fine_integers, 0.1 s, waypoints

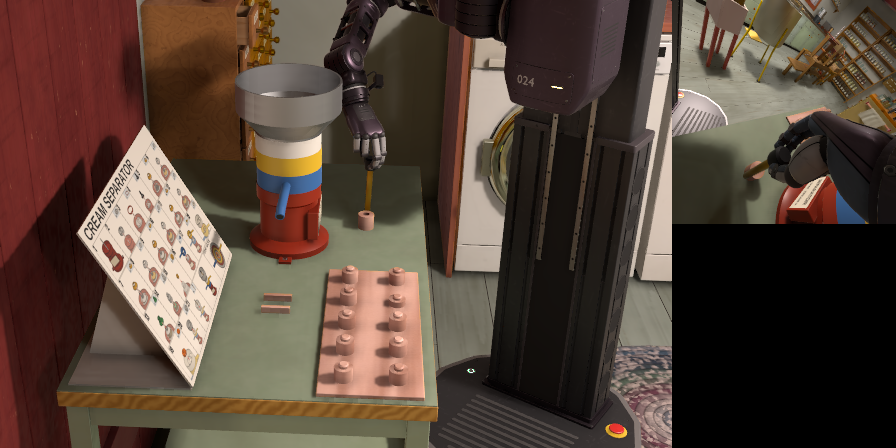R 225 -300 129, 0 0 -100, 44 90 0, 17, tips 13 25 104, 20 55 105, 5 55 105, -9 34 53, -17 33 47. Base. Camera 1696 697 892, -72 -53 -45, -60 80 2
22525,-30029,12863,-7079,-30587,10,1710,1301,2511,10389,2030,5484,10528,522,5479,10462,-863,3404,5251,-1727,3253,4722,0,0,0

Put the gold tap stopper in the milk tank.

22555,-29974,17544,-7248,-30563,100,227,1455,3782,9976,1925,4603,10231,506,4803,10248,-863,3404,5054,-1700,3252,4609,-9,-22,9
